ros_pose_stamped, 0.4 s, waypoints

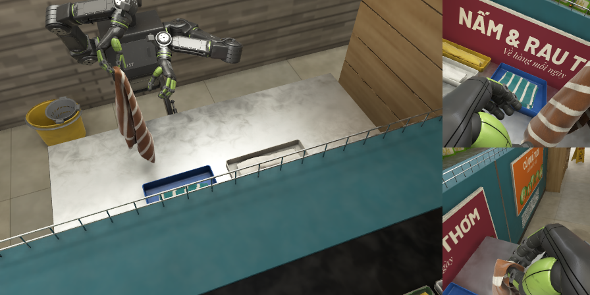R 505 -110 1357, 66 6 -75, 9 -100 0, 0, tips 16 47 121, 21 61 125, 4 59 125, -13 54 122, -28 56 110. L 416 14 1141, 42 -70 -57, -86 -51 0, 47, tips 15 -16 124, 21 -78 126, 4 -78 125, -12 -78 122, -28 -80 109. Base. Camera 1592 -105 2164, -61 20 -77, 34 94 -2
right_pose: {position: {x: 0.5047, y: -0.1100, z: 1.3574}, orientation: {x: -0.935, y: -0.041, z: -0.352, w: 0.018}}
right_gripper: {position: 0.0000}
right_thumb: {thumb_x: 0.0159, thumb_y: 0.0466, thumb_z: 0.1211}
right_index: {index_x: 0.0206, index_y: 0.0607, index_z: 0.1252}
right_middle: {middle_x: 0.0045, middle_y: 0.0587, middle_z: 0.1252}
right_ring: {ring_x: -0.0129, ring_y: 0.0536, ring_z: 0.1216}
right_little: {little_x: -0.0279, little_y: 0.0560, little_z: 0.1095}
left_pose: {position: {x: 0.4160, y: 0.0140, z: 1.1408}, orientation: {x: 0.771, y: -0.437, z: 0.403, w: 0.228}}
left_gripper: {position: 0.0465}
left_thumb: {thumb_x: 0.0147, thumb_y: -0.0163, thumb_z: 0.1242}
left_index: {index_x: 0.0212, index_y: -0.0778, index_z: 0.1255}
left_middle: {middle_x: 0.0041, middle_y: -0.0778, middle_z: 0.1252}
left_ring: {ring_x: -0.0125, ring_y: -0.0783, ring_z: 0.1220}
left_little: {little_x: -0.0280, little_y: -0.0800, little_z: 0.1095}
base: {forward: 0.0000, left: 0.0000, turn_left: 0.000}

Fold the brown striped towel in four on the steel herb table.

right_pose: {position: {x: 0.5084, y: -0.1010, z: 1.3575}, orientation: {x: -0.935, y: -0.027, z: -0.351, w: 0.053}}
right_thumb: {thumb_x: 0.0181, thumb_y: 0.0650, thumb_z: 0.1112}
right_index: {index_x: 0.0206, index_y: 0.0447, index_z: 0.1194}
right_middle: {middle_x: 0.0044, middle_y: 0.0502, middle_z: 0.1216}
right_ring: {ring_x: -0.0130, ring_y: 0.0544, ring_z: 0.1216}
right_little: {little_x: -0.0270, little_y: 0.0569, little_z: 0.1095}
left_pose: {position: {x: 0.4160, y: -0.0070, z: 1.1451}, orientation: {x: 0.791, y: -0.390, z: 0.421, w: 0.211}}
left_gripper: {position: 0.0447}
left_thumb: {thumb_x: 0.0148, thumb_y: -0.0172, thumb_z: 0.1242}
left_index: {index_x: 0.0212, index_y: -0.0768, index_z: 0.1255}
left_middle: {middle_x: 0.0041, middle_y: -0.0768, middle_z: 0.1252}
left_ring: {ring_x: -0.0125, ring_y: -0.0773, ring_z: 0.1220}
left_little: {little_x: -0.0280, little_y: -0.0790, little_z: 0.1095}
